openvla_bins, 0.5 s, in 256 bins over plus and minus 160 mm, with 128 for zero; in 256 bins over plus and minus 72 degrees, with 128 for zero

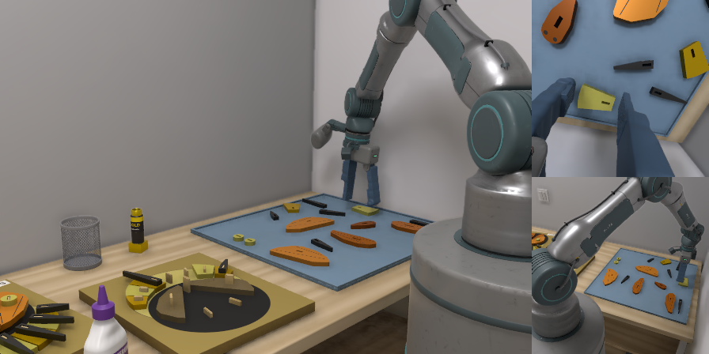R 220 49 1591, -9 95 30, -71 -27 65, 67. Base. Camera 472, 0 -97 -24

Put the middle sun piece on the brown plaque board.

136 133 137 128 129 128 190 128 128 128
